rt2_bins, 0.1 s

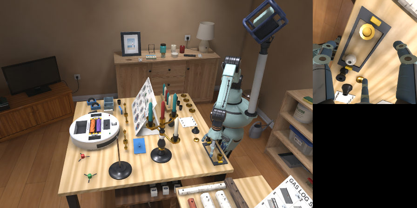R 324 445 66, -1 -1 -100, 100 -1 -1, 142, tips 0 -82 147, 70 40 147, -70 41 147. Base. Camera 914 1451 1080, -17 -83 -53, -98 19 2

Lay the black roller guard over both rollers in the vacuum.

0 128 128 120 128 127 128 7 128 131 129 124 126 130 132 125 130 128 128 128
